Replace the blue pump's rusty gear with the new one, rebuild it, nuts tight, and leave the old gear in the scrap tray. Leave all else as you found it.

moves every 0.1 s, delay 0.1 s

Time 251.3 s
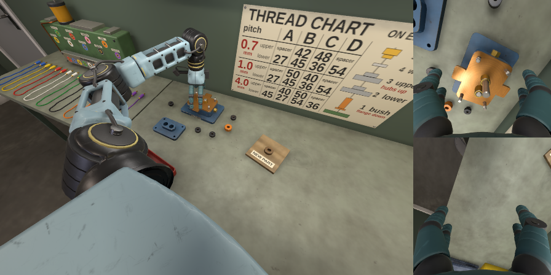C553 R602561239499600499497501600112t519434631i519566631m481566631r481434631e589506164 L492606390501600500509500600112t518574626i519426626m481426626r481574626e435560338 E547552

L497462496500504500500
L490460489500508501500t500490504i500511504m500510504
L481464479500513501500t500488501i500511501m500511501r500488501
L471480470500517500500t500487500i500513500m500513500r500487500
L463501463500518500500t500488500i500512500m500512500r500488500
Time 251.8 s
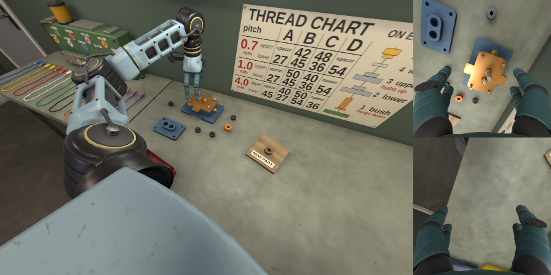C553 R602561239499600499497501600112t519434631i519566631m481566631r481434631e589506164 L487593385500600501520499598096t518555631i519443631m481443631r481556631e430555336 E547552

L460520460500517500500t500488500i500512500m500512500r500489500e451463465
L460533459499515500500t500488500i500512500m500512500r500488500
L461537460499513500500t500488500i500512500m500512500r500488500
L463537461498511500500t500488500i500512500m500512500r500489500
L465533463499510500500t500489500i500512500m500512500r500488500
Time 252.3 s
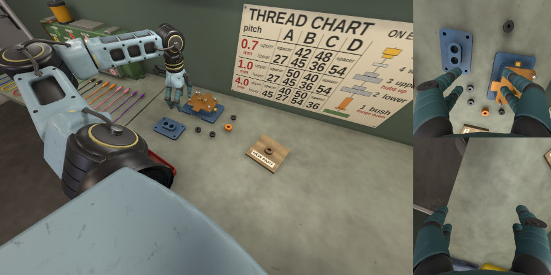C553 R602561239499600499497501600112t519434631i519566631m481566631r481434631e589506164 L472603370500600501540499592060t518537631i519461631m481460631r481539631e413540322 E547552

L469527467499508500500t500495500i500506500m500511500r500494500
L473520472499506500500t500496500i500505500m500505500r500495500
L479513478499505500500t500499500i500502500m500501500
L485508484t500491498i500513498m500510498r500487498
L491504490t500499500i500503500m500502500r500497500
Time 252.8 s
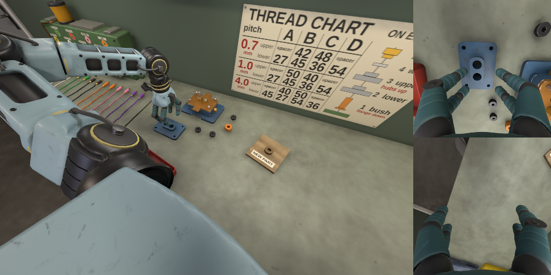C553 R602561239499600499497501600112t519434631i519566631m481566631r481434631e589506165 L462612360500600500548500588042t518529631i519470631m481470631r481530631e408532312 E547552

hold
hold
Li500498500
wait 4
L500500500
hold
hold
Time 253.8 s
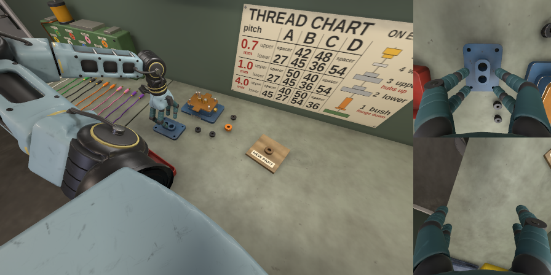C553 R602561239499600499497501600112t519434631i519566631m481566631r481434631e589506164 L461612359500600500548500587042t518529631i519471631m481471631r481529631e407532311 E547552

hold
L500510499
L500520499
L500525499
L500524499
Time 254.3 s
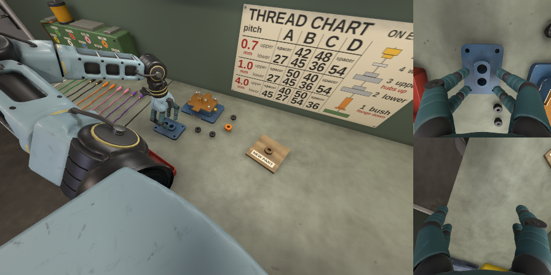C553 R602561239499600499497501600112t519434631i519566631m481566631r481434631e589506164 L461617360500600500548500588042t518529631i519471631m481471631r481529631e408533313 E547552

L500516499
hold
hold
Lt500495500i500505500m500505500r500495500
hold
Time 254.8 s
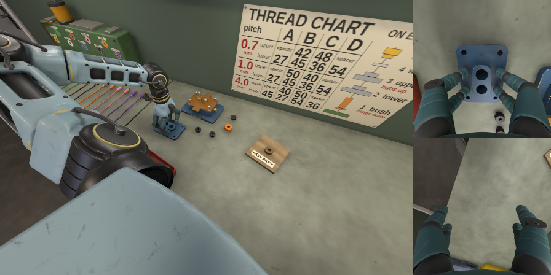C553 R602561239499600499497501600112t519434631i519566631m481566631r481434631e589506164 L461621359500600500548500587041t518528631i519471631m481471631r481528631e409534314 E547552

Lt500495500i500505500m500505500r500495500
Lt500495500i500505500m500505500r500494500
Lt500495500i500505500m500505500r500495500
Lt500499500i500501500m500501500r500498500
Lt500490497i500516495m500516495r500484495
Lt500480492i500530487m500530487r500470487
L499499499t500474487i500539479m500539479r500461478
L499495499
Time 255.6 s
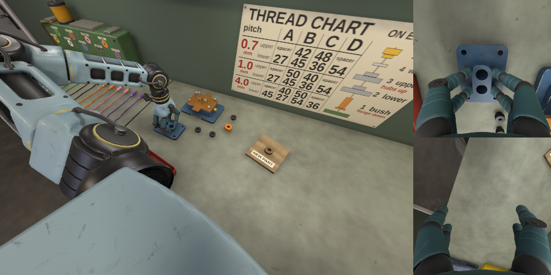C553 R602561239499600499497501600112t519434631i519566631m481566631r481434631e589506164 L461621359500600500549500587027t518521630i519477631m481478631r481521631e409534314 E547552

L499491499r500463479e497500496
L499485499t500476489e496500494
L500481498
L501483498
L501485497
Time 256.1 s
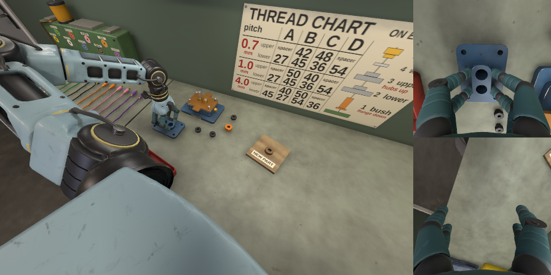C553 R602560239499600499497501600112t519434631i519566631m481566631r481434631e589506164 L461617359500600500548500587027t518521630i519477631m481478631r481521631e408533312 E547552

hold
L500493499
hold
hold
L502487500
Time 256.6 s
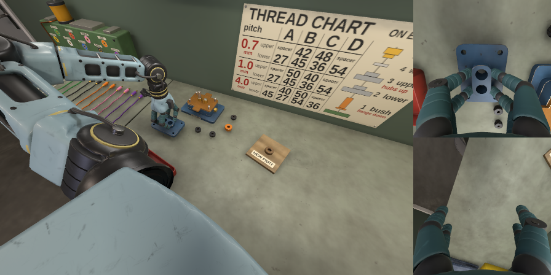C553 R602560239499600499497501600112t519434631i519566631m481566631r481434631e589506164 L461616359500600500548500587027t518521630i519477631m481478631r481521631e408533312 E547552

L505478502
L511467508
L519460514501500499500
L529456523
L538453530
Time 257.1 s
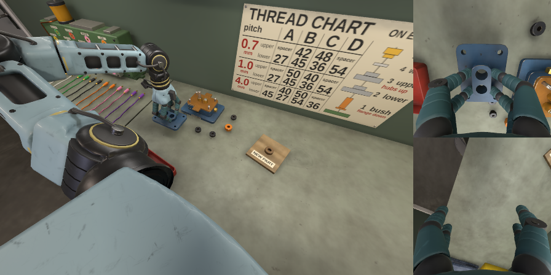C553 R602560239499600499497501600112t519434631i519566631m481566631r481434631e589506164 L465607363500600500548500587027t518521630i519477631m481478631r481521631e408533313 E547552

L545454536
L550457539
L552464541
L552472541500500500500e563549548
L548484537e564539538
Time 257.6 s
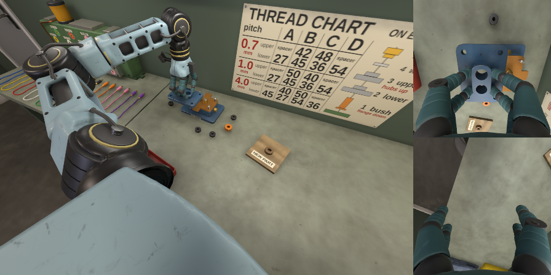C553 R602561239499600499497501600112t519434631i519566631m481566631r481434631e589506164 L484591379501600500549500587027t518521630i519477631m481478631r481521631e425552333 E547552

L543494531
L532504521
L520511512
L509510505502501500500
L503506501
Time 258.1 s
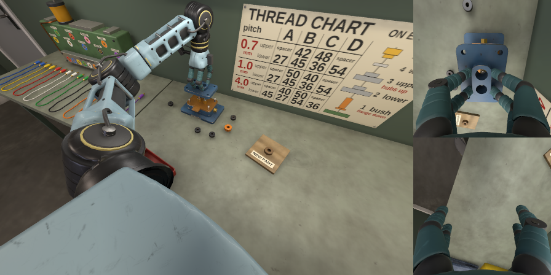C553 R602561239499600499497501600112t519434631i519566631m481566631r481434631e588506163 L496593388500600499549501587027t518521630i519477631m481478631r481521631e440560340 E547552

hold
Lt500477490i500538478
hold
hold
hold
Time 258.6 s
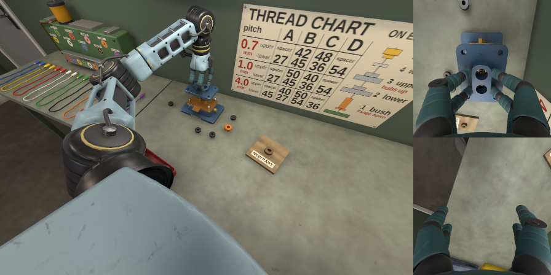C553 R602561239499600499497501600112t519434631i519566631m481566631r481434631e589506163 L497594389500600500549500587027t518521630i519477631m481478631r481521631e441560340 E547552

hold
hold
L500495497
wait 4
L499498497
L499500497
L500502497
L500502498
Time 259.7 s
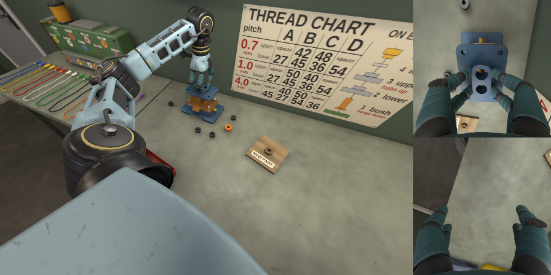C553 R602561239499600499497501600112t519434631i519566631m481566631r481434631e589506163 L497595389500600500549500587027t518521630i519477631m481478631r481521631e440560340 E547552

L500503498
L500503498
L500503497
L500503497
L499503498
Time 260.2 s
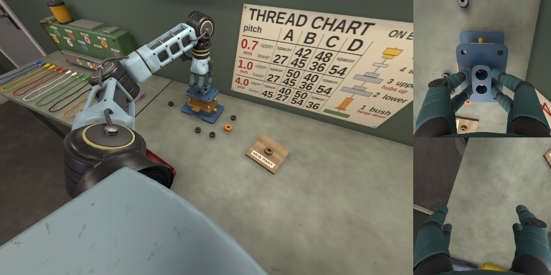C553 R602561239499600499497501600112t519434631i519566631m481566631r481434631e589506163 L497598388500600500549500587027t518521630i519477631m481478631r481521631e440560340 E547552

L499503498
L499503498
L500503498
L500503498
L500502498
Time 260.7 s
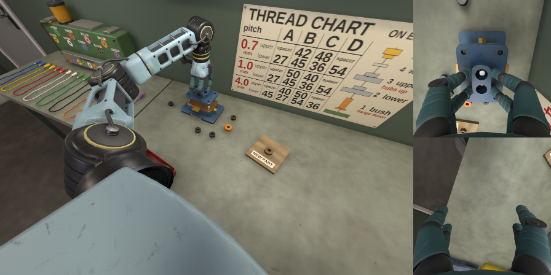C553 R602561239499600499497501600112t519434631i519566631m481566631r481434631e589506163 L497601389500600500549500587027t518521630i519477631m481478631r481521631e439561339 E547552

L500502497t500477491m500538478
L500502497
L500503498
L500503498
L500503498
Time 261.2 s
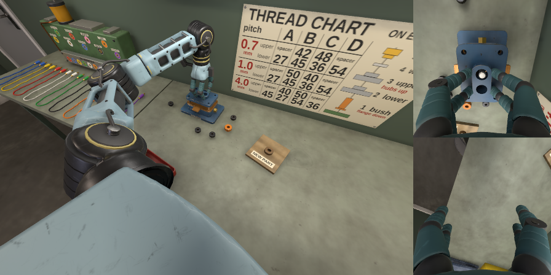C553 R602561239499600499497501600112t519434631i519566631m481566631r481434631e589506163 L497604389500600500549500587027t519521630i519478631m481478631r481521631e439562339 E547552

L500503498
L499501498
L499499498
hold
L500497499
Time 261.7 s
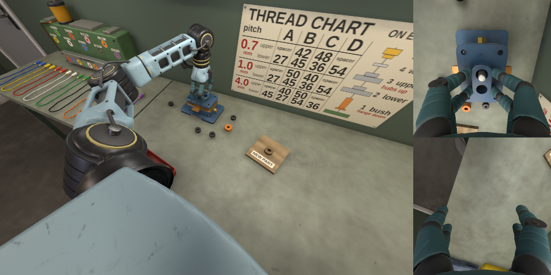C553 R602561239499600499497501600112t519434631i519566631m481566631r481434631e589506163 L497605389500600500549500587027t519521630i519478631m481478631r481521631e439562339 E547552

L500497498
hold
L499497497
hold
hold
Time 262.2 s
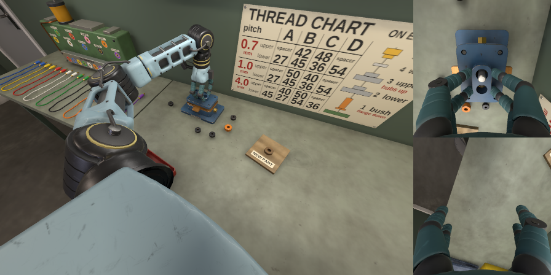C553 R602561239499600499497501600112t519434631i519566631m481566631r481434631e589506163 L497606389500600500549500587027t519521630i519478631m481478631r481521631e438562339 E547552

hold
L500495498
L501496497
L500496498
hold
L499496498
L498496498
L499496498
L499498498
L500499498
L500501498
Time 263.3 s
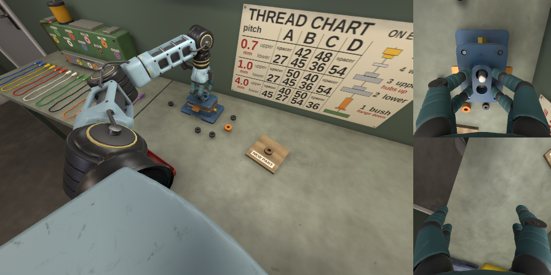C553 R602561239499600499497501600112t519434631i519566631m481566631r481434631e589506163 L496606389500600500549500587027t519521630i519478631m481478631r481521631e438562339 E547552

L500502498
L500502498
hold
hold
L499497498
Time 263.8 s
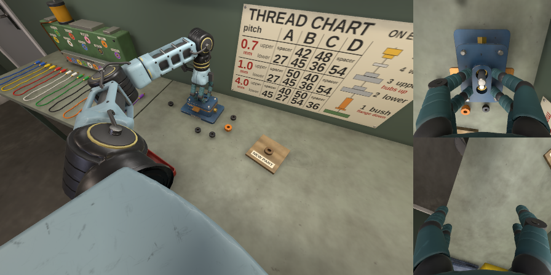C553 R602561239499600499497501600112t519434631i519566631m481566631r481434631e589506163 L497608389500600500549500587027t519521630i519478631m481478631r481521631e438563339 E547552

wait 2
L499499498t500482494i500530486m500530486r500471486
Lt500494499i500511497m500511497r500489497
Lt500501500i500499500m500499500r500501500
L500499498500500500500t500503500i500497500m500497500r500503500
Lt500504500i500495500m500495500r500503500
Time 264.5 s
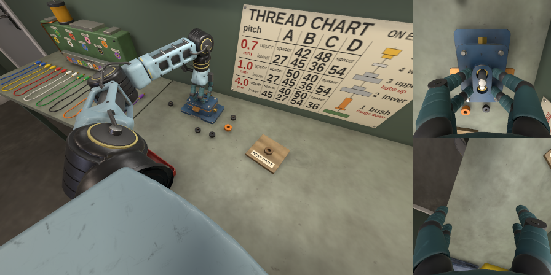C553 R602561239499600499497501600112t519434631i519566631m481566631r481434631e589506164 L497608389500600500549500587032t519524631i519476631m481476631r481524631e438563339 E547552

hold
Li500498500m500498500
Lm500499500r500503500
L499498499t500501500
L499490499i500499500m500499500
L499481499
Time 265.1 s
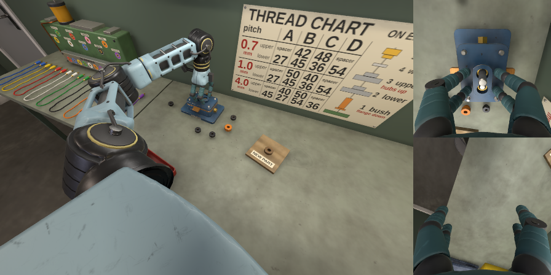C553 R602561239499600499497501600112t519434631i519566631m481566631r481434631e589506164 L497608389500600500549500587038t519527631i519473631m481473631r481528631e439563339 E547552

L500474498
L500471498500498500500
L499469494500486500500
L499469489500472500500r500499500
L497476478500456500500t500493498i500510498m500510498r500488497
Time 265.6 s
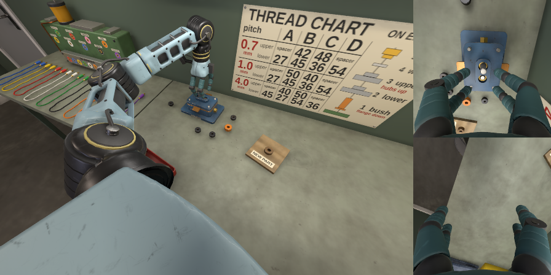C553 R602561239499600499497501600112t519434631i519566631m481566631r481434631e589506164 L497597388500600500539500592039t519527631i519472631m481472631r481528631e439560340 E547552

L496486467500444500500t500497500i500503500m500503500r500497500
L495500457499437500500t500491498i500513497m500513497r500486496
L494513452499434500500t500501501i500499501m500498501r500503501
L495525450499433500500
L495535451499434500500
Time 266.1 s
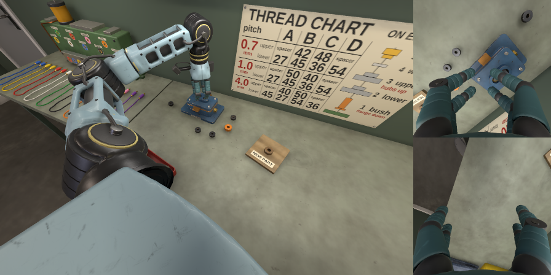C553 R602561239499600499497501600112t519434631i519566631m481566631r481434631e589506164 L495597373500600501460499592028t519523631i519478630m481478630r481522630e429556336 E547552

L496540457499440499500
L496541466499447499500r500501500
L497537476499458499500i500499500
L498530486499469499500
L499519492499481499500
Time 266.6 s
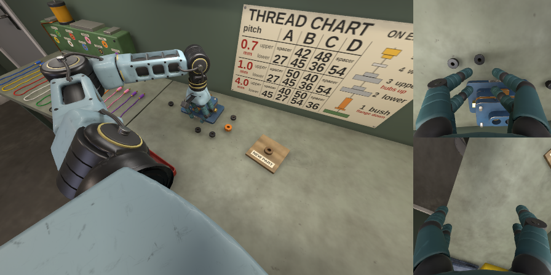C553 R602561239499600499497501600112t519434631i519566631m481566631r481434631e589506164 L494612361500600501411499545032t519524631i519476631m481476631r481524631e423552332 E547552

hold
hold
hold
L499500499
hold
L500502499
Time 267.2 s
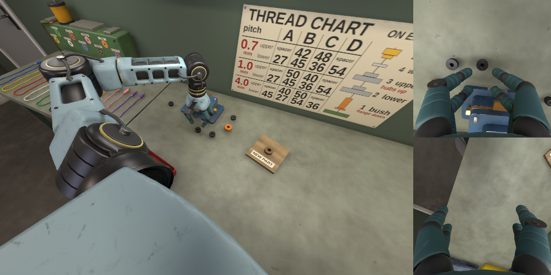C553 R602561239499600499497501600112t519434631i519566631m481566631r481434631e589506164 L494615360500600500407500537032t519524631i519476631m481476631r481524631e422552332 E547552

L500510499
L500520499
L500524499
L500523499
L500516498
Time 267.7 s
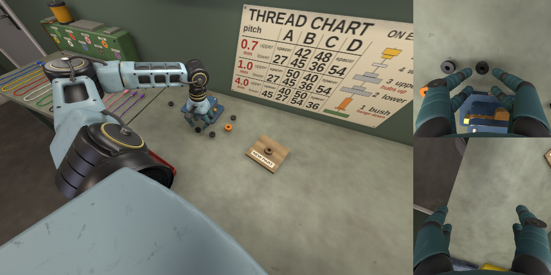C553 R602561239499600499497501600112t519434631i519566631m481566631r481434631e589506164 L494621360500600500407500537032t519524631i519476631m481476631r481524631e423554332 E547552

hold
hold
Lt500495500i500505500m500505500r500495500
hold
Lt500495500i500505500m500505500r500495500
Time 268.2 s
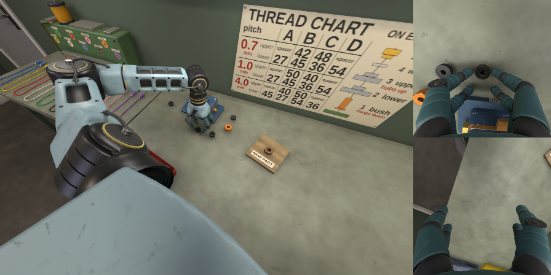C553 R602561239499600499497501600112t519434631i519566631m481566631r481434631e589506164 L494624360500600500407500537026t519521631i519479631m481479631r481521631e423554332 E547552

Lt500495500i500505500m500505500r500495500
Lt500499500i500501500m500505500r500495500
Lm500505500r500495500
Lt500501500m500505500r500495500
Lm500505500r500495500
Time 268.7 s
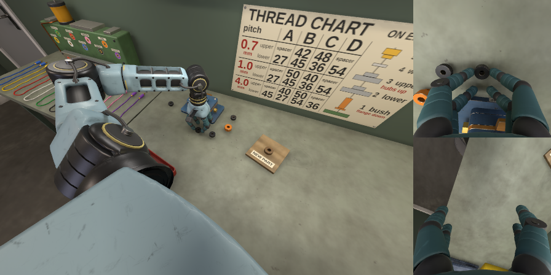C553 R602561239499600499497501600112t519434631i519566631m481566631r481434631e589506164 L494624360500600500407500537024t519520631i519480631m481485631r481515631e423554332 E547552

Lm500505500r500495500
Lm500505500r500495500
Lm500505500r500495500
Lm500505500r500495500
Lm500505500r500495500
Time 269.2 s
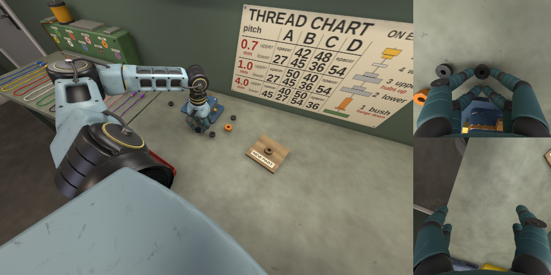C553 R602561239499600499497501600112t519434631i519566631m481566631r481434631e589506164 L494624360500600500407500537024t519520632i519480631m481492631r481508631e423554332 E547552

Lt500494498i500508498m500506497r500494497
Lt500489496i500516495m500512493r500488493
Lt500486495i500521492m500518490r500483490
Lm500517490
L499496499
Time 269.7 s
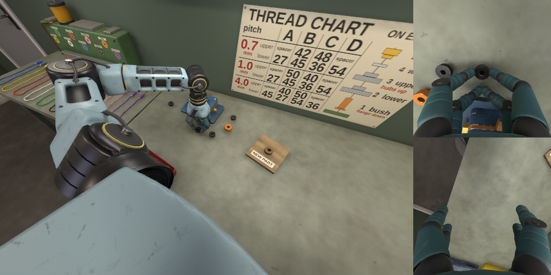C553 R602561239499600499497501600112t519434631i519566631m481566631r481434631e589506164 L494624360500600500407500537020t519518631i519482631m481495630r481505630e423554332 E547552

L499492499
L500486499
L500484499
L500487499
L499492499
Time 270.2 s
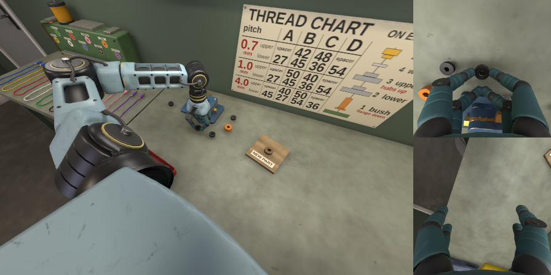C553 R602561239499600499497501600112t519434631i519566631m481566631r481434631e589506164 L494620360501600500407500537020t519518631i519482631m481495630r481505630e423553332 E547552

hold
hold
L500499499500500501500
L500499499
hold
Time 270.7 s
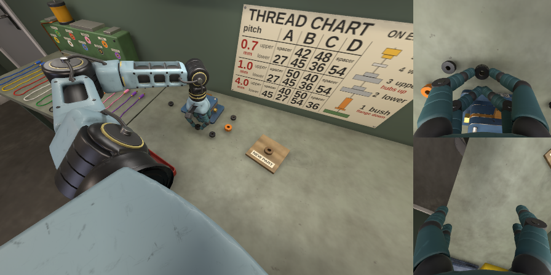C553 R602561239499600499497501600112t519434631i519566631m481566631r481434631e589506164 L494619360500600500407500537020t519518631i519482631m481495630r481505630e423553332 E547552

hold
L501490501500501500500
L503480505500502499500
L508468513500503499500
L513462523500503500500
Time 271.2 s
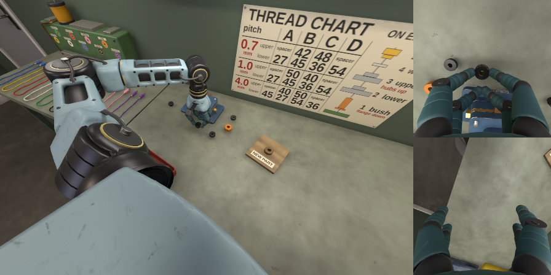C553 R602561239499600499497501600112t519434631i519566631m481566631r481434631e589506164 L494615361500600500408500538020t519518631i519482631m481495630r481505630e423553332 E547552

L520459536500504500500
L527460548500505500500e547527523
L532466557500505500500e560524525
L535474559500505500500
L533487555501505501500
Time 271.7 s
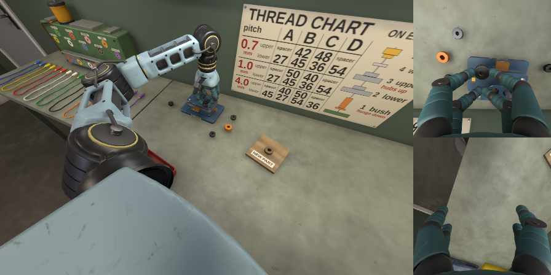C553 R602561239499600499497501600112t519434631i519566631m481566631r481434631e589506164 L505600380501600499410501544020t519518631i519482631m481495630r481505630e441562340 E547552

L528500546501505501500i500521491
L520512533502505501500
L512517520
L505515510502502500500
hold
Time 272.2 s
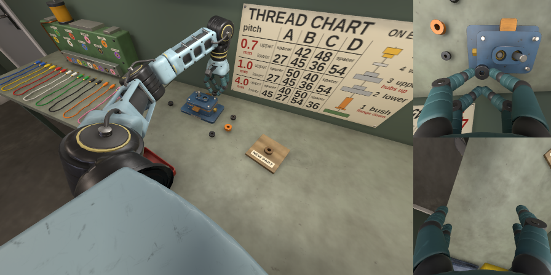C553 R602561239499600499497501600112t519434631i519566631m481566631r481434631e588506164 L512603393500600499413500549020t519518631i519482631m481495630r481505630e457564343 E547552

hold
hold
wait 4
L500500500
hold
hold
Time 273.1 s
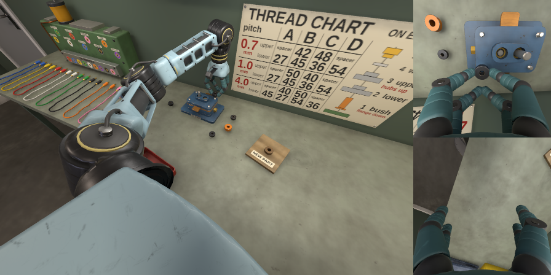C553 R602561239499600499497501600112t519434631i519566631m481566631r481434631e589506164 L513604394500600500413500549020t519518631i519482631m481495630r481505630e457564343 E547552

hold
L499499499
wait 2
L499500498
L499502498
L500504498
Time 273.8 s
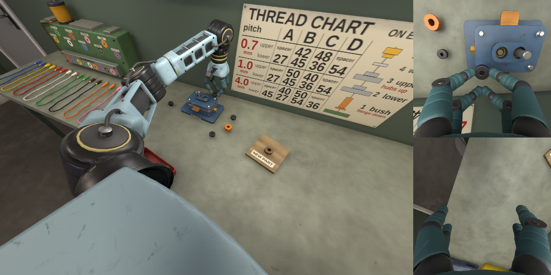C553 R602561239499600499497501600112t519434631i519566631m481566631r481434631e589506164 L513604394500600500413500549020t519518631i519482631m481495630r481505630e457564343 E547552

L500504499
L500504499
L500504499
L499503499
L499502499
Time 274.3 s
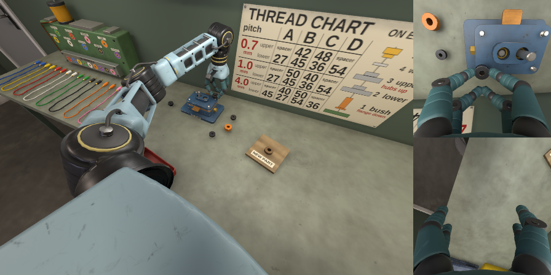C553 R602561239499600499497501600112t519434631i519566631m481566631r481434631e588506164 L513606394500600500413500549020t519518631i519482631m481495630r481505630e457565343 E547552

hold
hold
L501500498500514500500
L503500497500527500500t500489497i500520492m500515492r500485492
L504500495500538500500
L504500495500543500500t500490497i500519492m500514492r500486492
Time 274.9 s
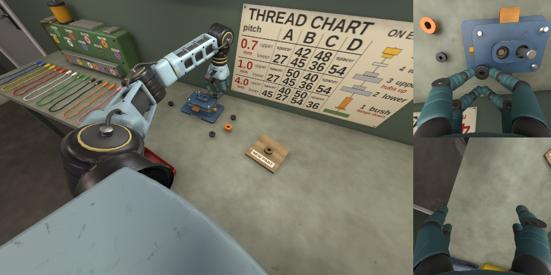C553 R602561239499600499497501600112t519434631i519566631m481566631r481434631e588506164 L513606394500600500419500558020t519518631i519482631m481495630r481505630e457565344 E547552

L503500494500545500500
L503500493500545500500m500514493r500486493
L502500493500545499500
L501500493500545499500
L500500493500545499500
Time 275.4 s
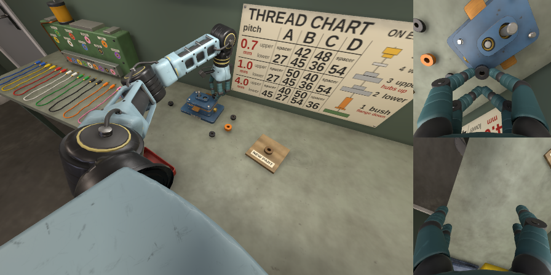C553 R602561239499600499497501600112t519434631i519566631m481566631r481434631e588506164 L515606391500600500471500596020t519518631i519482631m481494630r481505630e456564344 E547552

L500500492500545500500
L499500492500545500500
L498500493500542500500t500493498i500514495m500510495r500490495
L498500495500531500500t500497499i500505498m500504498r500496498
L499500497500518500500t500501500i500499500m500499500r500501500
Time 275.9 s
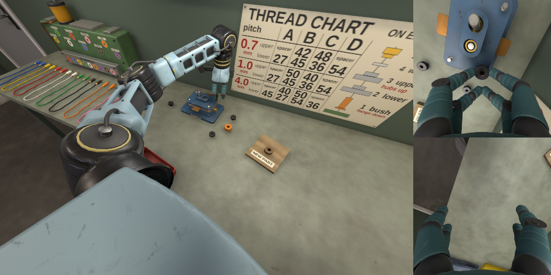C553 R602561239499600499497501600112t519434631i519566631m481566631r481434631e588506164 L515606389500600500525500597020t519518631i519482631m481494630r481506630e455564343 E547552

Lt500503500i500497500m500497500r500503500
Lt500505500i500495500m500495500r500505500
Lt500508500i500493500m500486500r500514500
Lt500503500m500486501r500514501
Lt500499500i500501500
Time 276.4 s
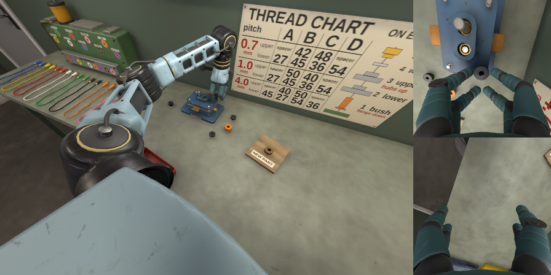C553 R602561239499600499497501600112t519434631i519566631m481566631r481434631e589506164 L515606388500600500540500592034t519525631i519475631m481485631r481515630e454564343 E547552

L499499499
L495497500
L491495502t500495500i500506500m500505500r500495500
L487493503i500511500r500495500
L486493503500496500500t500495500i500505500m500505500r500495500
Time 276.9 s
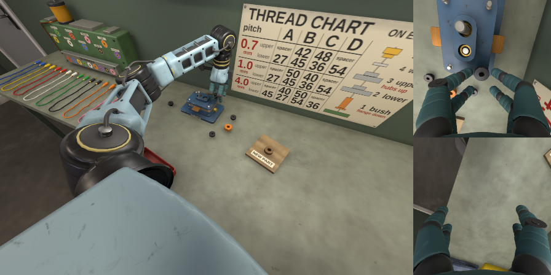C553 R602561239499600499497501600112t519434631i519566631m481566631r481434631e588506164 L513606389500600500540500592026t519520631i519479631m481480631r481520631e453563343 E547552

L490495502500478500500t500495500i500505500m500505500r500495500
L494498501500457500500t500495500i500504500m500504500r500495500
L497499500500440500500t500498500i500505499m500504499r500496499
L499500499500431500500t500495498i500510497m500509497r500491497
L500499499500428500500t500498499i500504499m500504499r500496499
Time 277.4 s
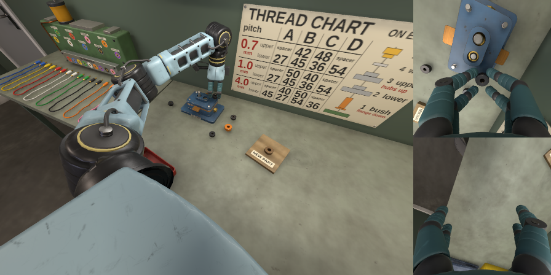C553 R602561239499600499497501600112t519434631i519566631m481566631r481434631e589506164 L511604390500600500506500600012t519514631i519486631m481486631r481514631e451563343 E547552

L500499499500427500500t500494498i500507497m500508497r500492497
L499499499500427500500t500501501i500496501m500496501r500504501
L499500499500427500500i500495502r500505502
L499500499500427500500m500495502
L500501499500427500500
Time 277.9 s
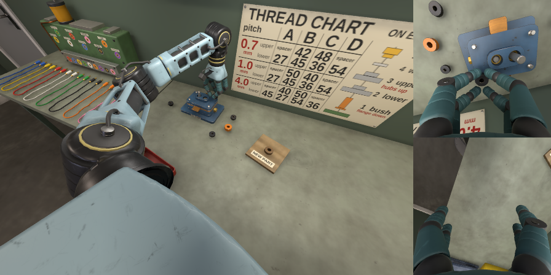C553 R602561239499600499497501600112t519434631i519566631m481566631r481434631e589506164 L510604390500600500415500552007t519512631i519489630m481488630r481512630e452565343 E547552

L500502498500427500500
L500504498500431500500t500496500i500505500m500504500r500495500
L500503499500449500500
L500502499500470500500t500496500i500506500m500505500r500495500
Lt500496500i500505500m500504500r500495500
